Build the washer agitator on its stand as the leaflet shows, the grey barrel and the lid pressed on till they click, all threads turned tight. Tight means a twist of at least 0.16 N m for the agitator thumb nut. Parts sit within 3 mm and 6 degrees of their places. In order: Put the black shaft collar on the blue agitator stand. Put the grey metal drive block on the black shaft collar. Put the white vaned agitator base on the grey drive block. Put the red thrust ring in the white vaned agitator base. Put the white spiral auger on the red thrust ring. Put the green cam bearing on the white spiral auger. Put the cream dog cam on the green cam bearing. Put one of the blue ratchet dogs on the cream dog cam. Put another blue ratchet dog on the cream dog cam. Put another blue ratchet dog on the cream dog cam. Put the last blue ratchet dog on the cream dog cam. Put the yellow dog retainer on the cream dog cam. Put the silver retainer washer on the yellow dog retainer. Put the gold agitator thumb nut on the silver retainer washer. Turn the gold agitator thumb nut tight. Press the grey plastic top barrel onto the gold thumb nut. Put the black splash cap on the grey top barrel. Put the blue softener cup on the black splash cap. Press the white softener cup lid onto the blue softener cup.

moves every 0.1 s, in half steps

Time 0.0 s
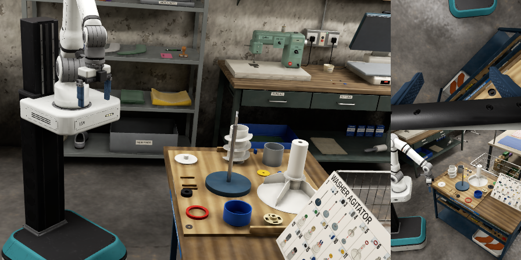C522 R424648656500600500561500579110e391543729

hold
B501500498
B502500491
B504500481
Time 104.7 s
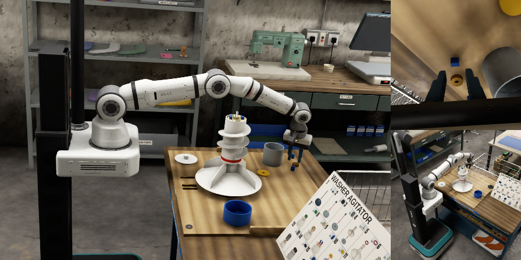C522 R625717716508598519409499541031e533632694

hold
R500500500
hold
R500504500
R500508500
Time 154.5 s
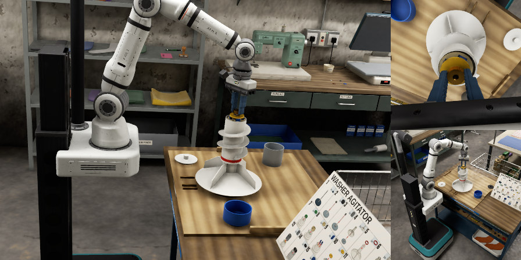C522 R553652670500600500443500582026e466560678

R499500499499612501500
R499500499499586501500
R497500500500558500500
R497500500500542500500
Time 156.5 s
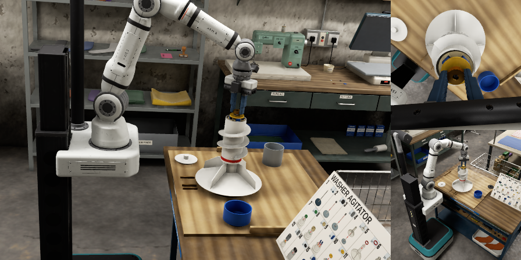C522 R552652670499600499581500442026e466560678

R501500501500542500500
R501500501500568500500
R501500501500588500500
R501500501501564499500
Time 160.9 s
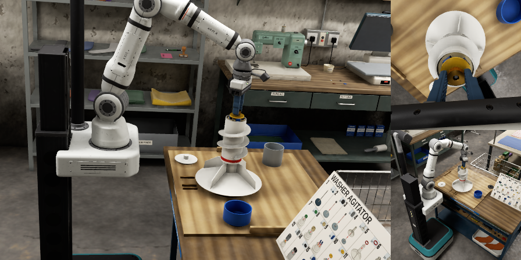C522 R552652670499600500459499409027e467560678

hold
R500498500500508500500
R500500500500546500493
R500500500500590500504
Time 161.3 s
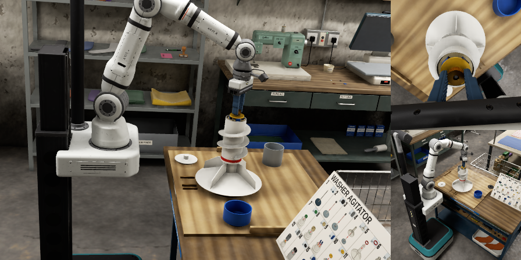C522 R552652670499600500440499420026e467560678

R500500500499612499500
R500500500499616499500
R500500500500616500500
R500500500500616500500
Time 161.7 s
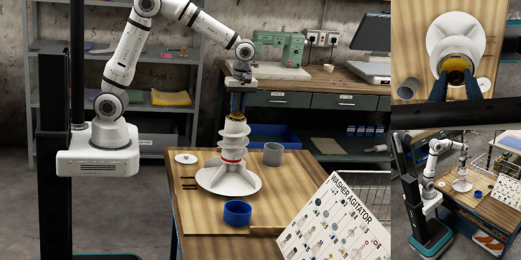C522 R552652670499600500400499490026e467560678

R500500500500616500500
R500500500500616500500
R500500500500616500500
R500500500500616500500
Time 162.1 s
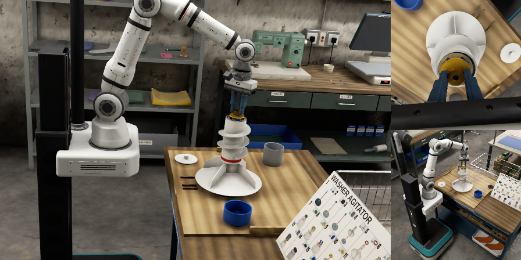C522 R552652670499600500426500567026e467560678

R501500501500618500500
R501500501499618499500
R500500500499616499500
R500500500500616500500
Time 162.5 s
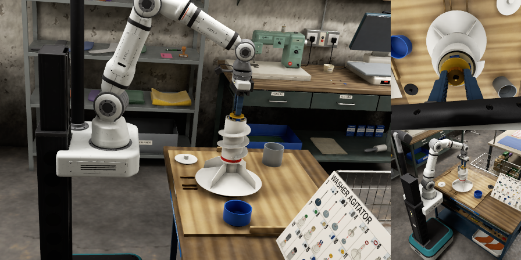C522 R552652670499600499501501600025e466560678

R500500500500616500500
R500500500500616500504
R500500500500616500500
R500500500499618499500
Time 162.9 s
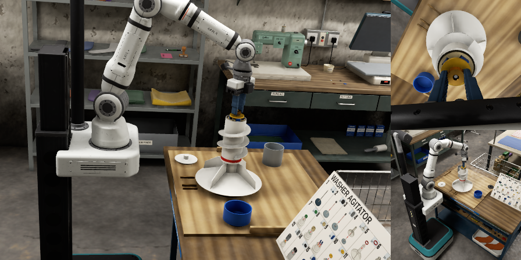C522 R552652670499600500575501566025e467560678

R500500500499618499500
R500500500500616500500
R500500500500616500500
R500500500499616499500
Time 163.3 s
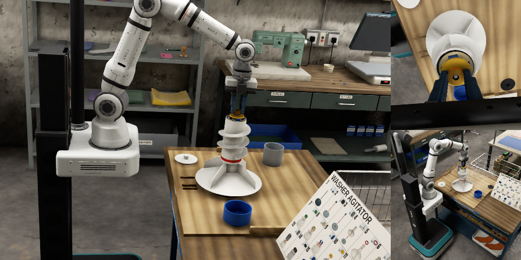C522 R552652670499600500599501489025e467560678

R500500500499616499500
R500500500500616500500
R500500500500616500500
R500500500500608500500
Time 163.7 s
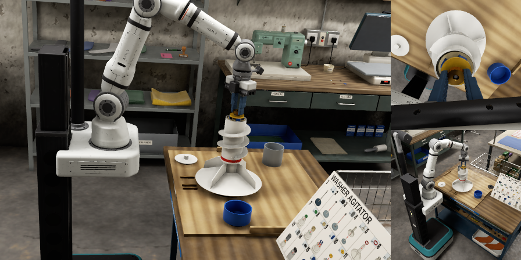C522 R552652670499600500559500419025e467560678

R500500500500570500500
hold
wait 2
R500498500500500500510
R500498500500500500508
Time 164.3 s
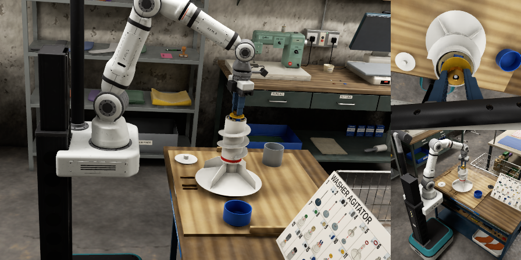C522 R552652670499600500541500409025e466560678

hold
hold
R500500500
hold
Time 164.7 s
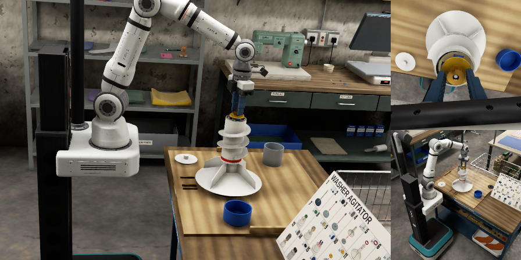C522 R552652670499600500541500409033e466560678

R500500500500476500500
R500500500500430500500
R500500500500396500500
R500500500500386500500
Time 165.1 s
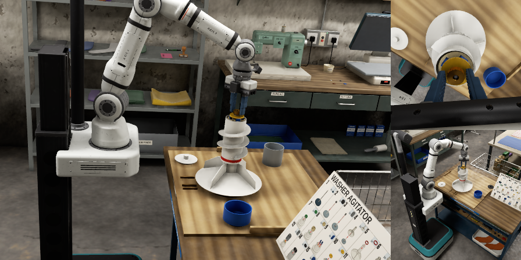C522 R552652670499600500581500442033e467560678

R500500500500384500500
R500500500500384500500
R500500500500384500500
R500500500500384500500
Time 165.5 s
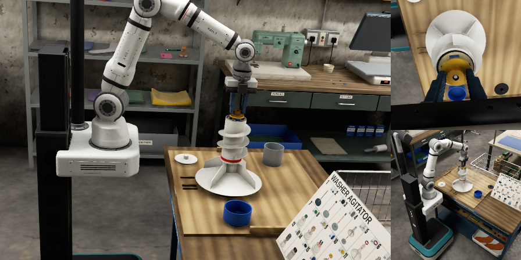C522 R552652670500600500598501521033e467560678

R500498500500384500500
R500498500500384500500
R500500500500384500500
R500500500500384500500
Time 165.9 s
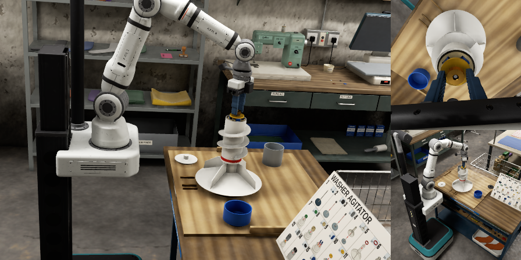C522 R553652670500600500550500587033e466560678

R499500499500384500500
R499500499499384501500
R500500500499384501500
R501500501500384500500
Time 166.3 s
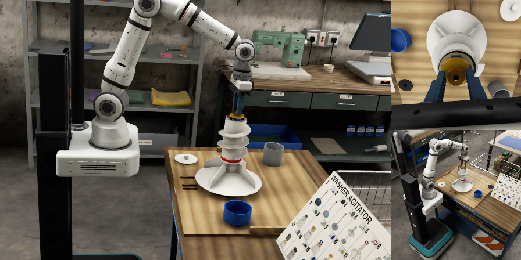C522 R553652670499600499469500595033e466560678

R500500500501384501500
R499498499500384500500
R500500500500384500500
R500500500500384500500
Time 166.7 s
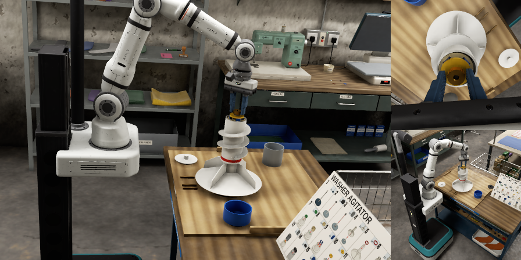C522 R552652670499600500409500541033e466560678

R500500500500384500500
R500498500500384500500
R499498501500384500500
R500500500500384500500
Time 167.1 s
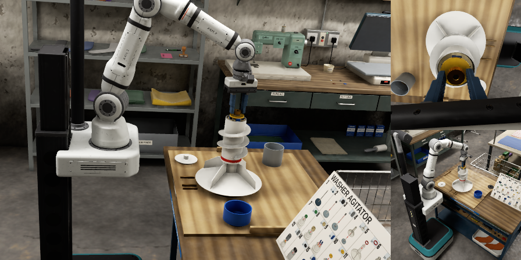C522 R552652670499600500408499460033e466560678

R500500500500384500500
R500500500500384500500
R500500500500408500500
R500500500500452500500
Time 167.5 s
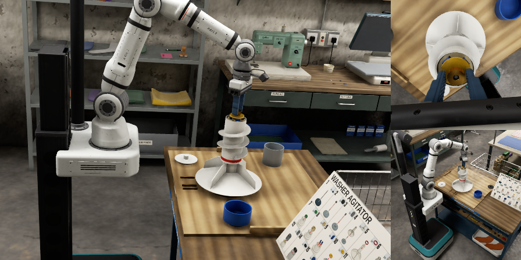C522 R552652670499600499457499410033e467560678

hold
hold
R500500500500500500487
hold
hold
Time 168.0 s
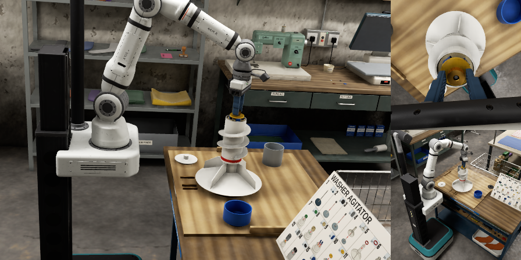C522 R553652670499600500459499409028e467560678

hold
hold
hold
R500498500500526500494
R500498500500570500500
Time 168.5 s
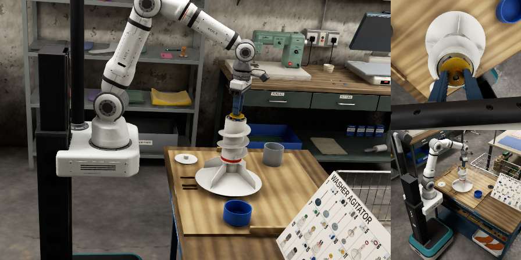C522 R553652670499600500453499412025e467560678

R500498500500604500500
R500498500500614500500
R500498500500616500500
R500498500500616500500
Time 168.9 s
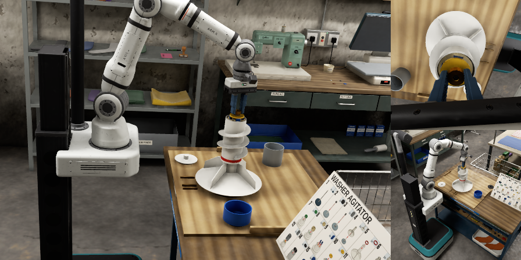C522 R552652669499600500405499470025e467560678

R500498500500618500500
R500498500499618499500
R501498501499616499500
R501498501500616500500
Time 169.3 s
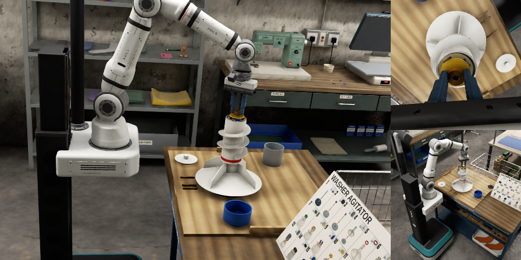C522 R552652670499600500414499551025e467560678

R501498501500616500500
R501498501499616499500
R501498501499616499500
R503498500500616500500
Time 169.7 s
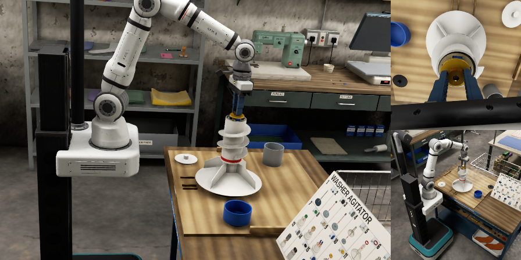C522 R552653670499600500480500598025e466560678

R503498500500616500500
R501498499500618500500
R501498499499618499500
R501498499499616499500
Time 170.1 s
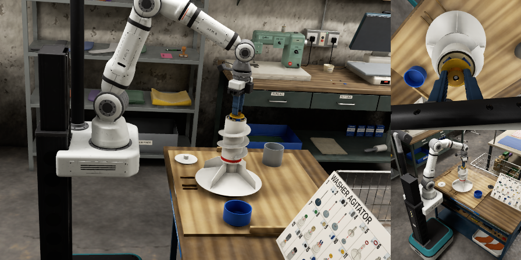C522 R552653670499600500560500580025e466560678

R501498499500616500500
R501498499500616500500
R501498499500616500500
R501498499500616500500
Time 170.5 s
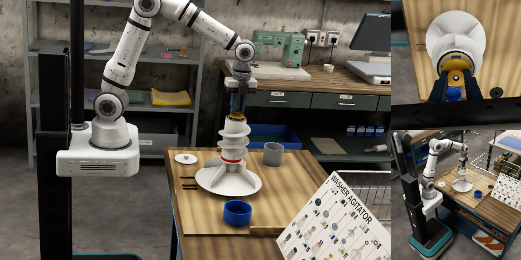C522 R552653670500600500600500510025e467560678

R501498499500616500500
R501498499500616500500
R500498497500618500500
R499498499500618500500
